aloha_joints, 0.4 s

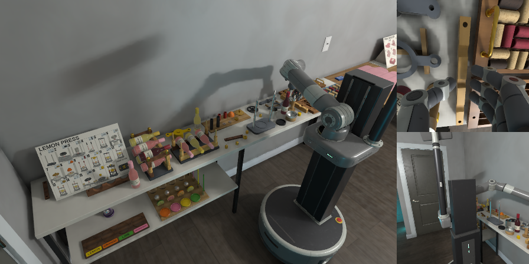R joints 90 72 -61 73 39 73 8, -333 -575 863, -14 0 -99, -99 -1 14, 27, tips 0 -26 176, 30 24 178, 0 24 178, -30 24 178. Torso joints 777. Base. Camera 1191 566 1906, -39 -68 -62, -86 50 -1
[1.577, 1.265, -1.057, 1.268, 0.673, 1.272, 0.131, 0.17, 0.000, -0.026, 0.176, 0.030, 0.024, 0.178, 0.000, 0.024, 0.178, -0.030, 0.024, 0.178, 0.777, 0.000, 0.000, 0.000]

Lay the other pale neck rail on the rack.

[1.587, 1.304, -1.037, 1.254, 0.704, 1.238, 0.151, 0.18, 0.000, -0.026, 0.176, 0.030, 0.024, 0.178, 0.000, 0.024, 0.178, -0.030, 0.023, 0.178, 0.777, 0.000, 0.000, 0.000]
